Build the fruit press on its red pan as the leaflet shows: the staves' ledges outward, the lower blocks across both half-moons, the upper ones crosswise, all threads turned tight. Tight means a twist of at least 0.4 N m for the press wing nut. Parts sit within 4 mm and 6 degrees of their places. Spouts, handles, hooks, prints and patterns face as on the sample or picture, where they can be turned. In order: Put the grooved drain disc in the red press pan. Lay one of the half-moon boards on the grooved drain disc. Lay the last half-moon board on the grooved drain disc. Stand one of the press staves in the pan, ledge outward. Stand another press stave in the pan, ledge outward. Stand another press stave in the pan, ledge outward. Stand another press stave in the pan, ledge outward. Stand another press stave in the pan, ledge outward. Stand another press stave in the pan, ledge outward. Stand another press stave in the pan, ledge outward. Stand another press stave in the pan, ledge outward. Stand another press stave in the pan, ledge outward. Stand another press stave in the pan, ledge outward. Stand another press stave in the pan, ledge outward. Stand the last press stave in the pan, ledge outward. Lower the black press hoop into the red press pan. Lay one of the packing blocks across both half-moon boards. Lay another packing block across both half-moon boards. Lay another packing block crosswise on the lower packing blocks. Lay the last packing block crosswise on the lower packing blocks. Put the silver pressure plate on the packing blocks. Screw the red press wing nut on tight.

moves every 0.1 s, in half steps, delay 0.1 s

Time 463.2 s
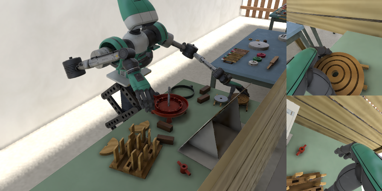C531 R500649481500600500553500415096t515488623i521606624m504606625r487607622l472604602e413628534 L654721601518590461404508474096t515522618i522384619m504386621r488391620l472393601e585672691

hold
hold
hold
L500494500500498502500i498518505m501508501r500504501
L500488500499498504500
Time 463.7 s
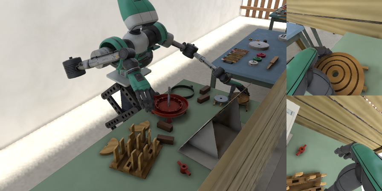C531 R500649481500600500553500415096t515488623i521606624m504606625r487607622l472604602e413628534 L654721601518590461404508474096t515522618i522384619m504386621r488391620l472393601e585672691

L502484500499500506500
L502486500499500506500
hold
hold
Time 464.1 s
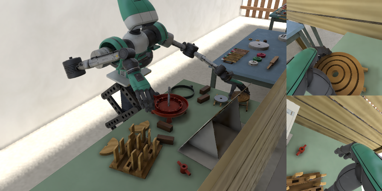C531 R500649481500600500553500415096t515488623i521606624m504606625r487607622l472604602e413628534 L654718601515591461404504473096t515522618i522384618m504387621r488391620l472393601e585671690

hold
hold
Lt498480505i498518506r501503501
L498500502
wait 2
Lt497482505r501505502
